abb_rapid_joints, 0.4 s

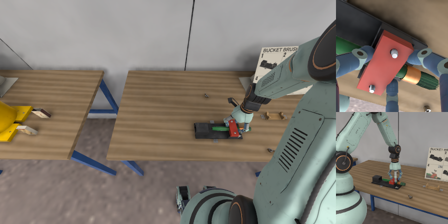R joints 19 26 120 0 27 73, 375 -150 56, -2 -4 -100, -4 -100 4, 49, tips 0 -34 147, 22 16 147, -31 18 147. Torso joints 281. Base. Camera 42 210 698, 54 0 -84, 0 -100 0
MoveAbsJ [19.4,26.4,119.7,0.4,27.3,72.9], vmax, fine, tool0;
g_MoveTo 49.0;
Set_thumb [0.0,-33.7,147.0];
Set_index [22.0,16.3,146.7];
Set_middle [-31.4,18.5,147.4];
Set_torso [281.3];
Set_base [0.0,0.0,0.0];

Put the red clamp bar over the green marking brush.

MoveAbsJ [19.4,26.3,119.7,0.4,27.4,72.9], vmax, fine, tool0;
g_MoveTo 56.9;
Set_thumb [0.0,-38.2,147.0];
Set_index [26.2,18.6,147.1];
Set_middle [-35.6,21.1,147.2];
Set_base [0.0,0.1,0.0];
